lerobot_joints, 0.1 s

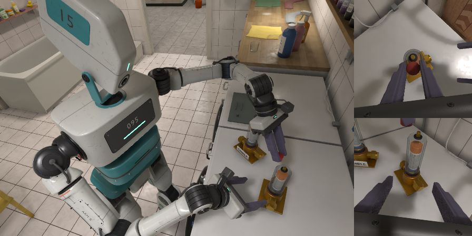R joints 42 3 -39 96 -134 73 -13, 535 128 998, 35 72 -60, 90 -43 1, 85. L joints 83 56 -65 105 -105 86 33, 560 260 1076, 47 -11 -88, -23 -97 1, 28. Torso joints 388. Base. Camera 602 -267 1702, -50 53 -69, 78 62 -10
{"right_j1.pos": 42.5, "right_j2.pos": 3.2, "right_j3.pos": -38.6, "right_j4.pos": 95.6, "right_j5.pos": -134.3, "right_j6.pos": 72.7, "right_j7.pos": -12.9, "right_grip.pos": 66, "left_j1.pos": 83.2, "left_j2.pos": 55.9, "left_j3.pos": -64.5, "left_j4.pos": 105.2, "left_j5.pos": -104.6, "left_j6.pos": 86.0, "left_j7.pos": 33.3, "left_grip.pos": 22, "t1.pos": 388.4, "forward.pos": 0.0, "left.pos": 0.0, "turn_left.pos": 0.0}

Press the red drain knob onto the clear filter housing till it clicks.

{"right_j1.pos": 42.5, "right_j2.pos": 3.2, "right_j3.pos": -38.6, "right_j4.pos": 95.5, "right_j5.pos": -134.3, "right_j6.pos": 72.7, "right_j7.pos": -12.9, "right_grip.pos": 66, "left_j1.pos": 83.3, "left_j2.pos": 54.1, "left_j3.pos": -64.9, "left_j4.pos": 102.8, "left_j5.pos": -105.3, "left_j6.pos": 85.7, "left_j7.pos": 32.6, "left_grip.pos": 12, "t1.pos": 388.4, "forward.pos": 0.0, "left.pos": 0.0, "turn_left.pos": 0.0}
